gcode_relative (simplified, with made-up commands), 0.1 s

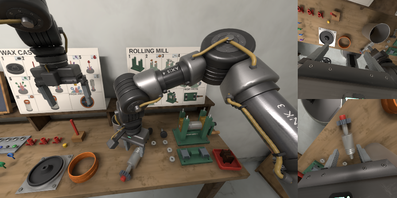R 424 22 82, 0 -1 -100, 49 87 0, 56. L 486 228 292, 0 0 -100, 0 -100 0, 110. Base. Camera 140 -7 498, 85 -8 -52, -10 -100 0

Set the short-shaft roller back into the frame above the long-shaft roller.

T1 G91 G1 X-0.5 Y0.9 Z-1.7 A0.0 B0.1 C-0.1 S55.6
